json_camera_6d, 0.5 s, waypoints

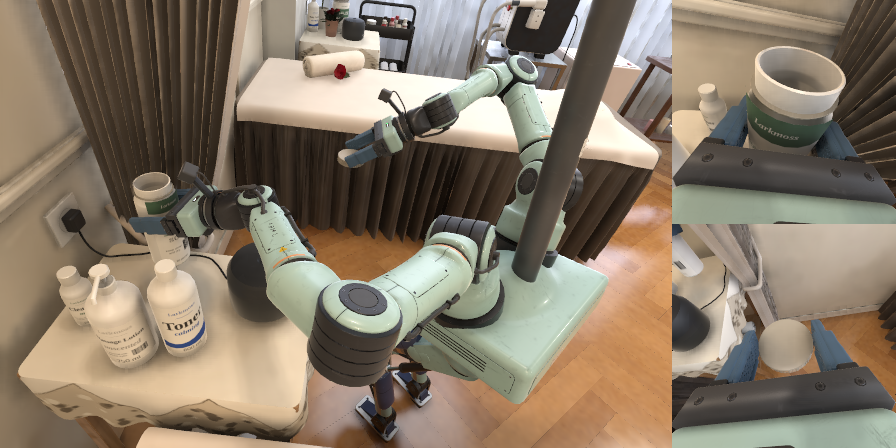R 39 -174 921, -87 35 35, 5 -65 76, 65. L -341 -24 698, -95 0 30, 23 -61 75, 73. Camera 648, 9 -76 -65
{"right": {"position": [0.039, -0.174, 0.921], "rotation": [-0.498, -0.676, -0.543, 0.047, -0.646, 0.762], "gripper": 0.065}, "left": {"position": [-0.341, -0.024, 0.698], "rotation": [-0.184, -0.790, -0.585, 0.235, -0.614, 0.754], "gripper": 0.073}}

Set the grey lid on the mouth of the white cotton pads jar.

{"right": {"position": [0.039, -0.174, 0.921], "rotation": [-0.497, -0.676, -0.543, 0.047, -0.646, 0.762], "gripper": 0.055}, "left": {"position": [-0.216, -0.062, 0.771], "rotation": [-0.088, -0.881, -0.466, 0.779, -0.352, 0.518], "gripper": 0.063}}
